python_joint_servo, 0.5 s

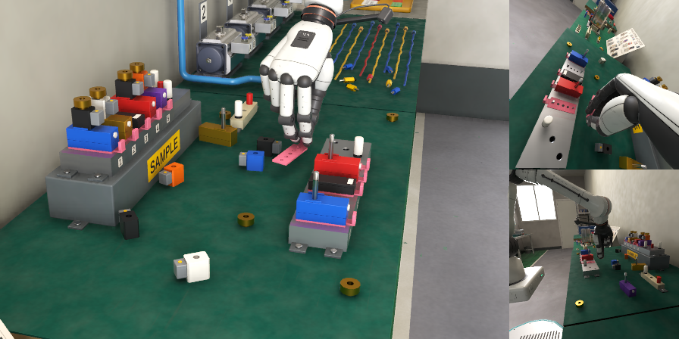R joints 10 15 106 22 74 -128, 566 47 79, 0 0 -100, 25 97 0, 0, tips 22 55 175, 34 76 178, 9 75 177, -14 59 80, -31 59 73. Torso joints 396. Base. Camera 350 1157 517, 24 -88 -41, -96 -27 2
arm.servo_j([0.178, 0.257, 1.856, 0.378, 1.300, -2.238])
arm.gripper.move(0.000)
arm.move_thumb(0.022, 0.055, 0.175)
arm.move_index(0.034, 0.076, 0.178)
arm.move_middle(0.009, 0.075, 0.177)
arm.move_ring(-0.014, 0.059, 0.080)
arm.move_little(-0.031, 0.059, 0.073)
torso.move(0.396)
base.move(0.000, 0.000, 0.000)

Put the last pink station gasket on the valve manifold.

arm.servo_j([-0.017, 0.003, 2.046, 0.473, 0.883, -1.508])
arm.move_thumb(0.023, 0.069, 0.171)
arm.move_index(0.033, 0.070, 0.175)
arm.move_middle(0.008, 0.068, 0.174)
arm.move_ring(-0.015, 0.062, 0.079)
